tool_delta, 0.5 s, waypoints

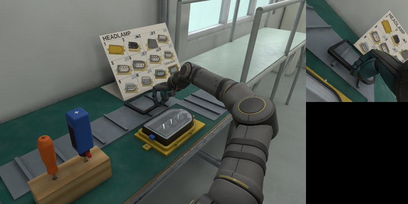R 23 471 789, -14 99 9, -71 -16 68, 6, tips 13 29 104, 18 46 106, 4 47 105. Base. Camera 507, 0 51 86, 100 -1 0

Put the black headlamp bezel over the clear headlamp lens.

R531437449500500500494t502515494i499487495m500495498
